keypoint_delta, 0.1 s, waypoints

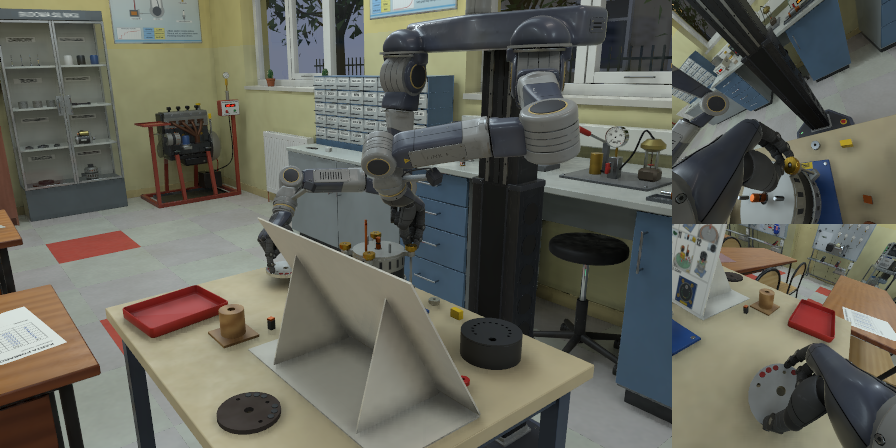R -144 493 1347, 28 92 -27, -70 0 -72, 54, tips 15 1 125, 16 93 126, 7 45 63, -10 43 56, -22 41 51. L 147 376 1129, -1 100 0, -53 0 -85, 0, tips 6 -51 117, 23 -58 125, 5 -56 124, -10 -42 56, -22 -42 51. Base. Camera 1360, -1 28 96, 100 3 0

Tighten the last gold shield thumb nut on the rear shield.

R499500499488501488509501511t501527499i501472499m500500501r501500501l500500500 L498500499501501500501501500t510499501i498513496m500510496r501501500l501501501 B500500500
